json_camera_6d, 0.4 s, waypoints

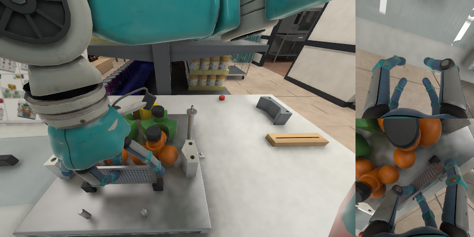R -109 92 209, -2 79 61, 2 61 -79, 0, tips 0 -7 123, 78 0 121, 0 4 123, -80 0 120. L -448 162 138, 0 78 63, 42 -57 71, 54, tips 0 33 123, 33 0 123, 0 -34 123, -33 0 123. Base. Head -30 38. Camera 1124, 0 -79 -62
{"right": {"position": [-0.109, 0.092, 0.209], "rotation": [1.000, 0.006, 0.031, 0.021, 0.611, -0.791], "gripper": 0.000, "thumb": [0.000, -0.007, 0.123], "index": [0.078, 0.000, 0.121], "middle": [0.000, 0.004, 0.123], "ring": [-0.080, 0.000, 0.120]}, "left": {"position": [-0.448, 0.162, 0.138], "rotation": [-0.908, -0.262, 0.327, 0.419, -0.570, 0.707], "gripper": 0.054, "thumb": [0.000, 0.033, 0.123], "index": [0.033, 0.000, 0.123], "middle": [0.000, -0.034, 0.123], "ring": [-0.033, 0.000, 0.123]}, "base": [0.000, 0.000, 0.000], "head": [-0.523, 0.664]}

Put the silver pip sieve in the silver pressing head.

{"right": {"position": [-0.109, 0.108, 0.222], "rotation": [1.000, 0.006, 0.030, 0.020, 0.612, -0.791], "gripper": 0.000, "thumb": [0.000, 0.007, 0.113], "index": [0.075, 0.000, 0.122], "middle": [0.000, -0.019, 0.107], "ring": [-0.077, 0.000, 0.121]}, "left": {"position": [-0.448, 0.162, 0.138], "rotation": [-0.908, -0.262, 0.327, 0.419, -0.570, 0.707], "gripper": 0.054, "thumb": [0.000, 0.033, 0.123], "index": [0.033, 0.000, 0.123], "middle": [0.000, -0.034, 0.123], "ring": [-0.034, 0.000, 0.123]}, "base": [0.000, 0.000, 0.000], "head": [-0.522, 0.664]}
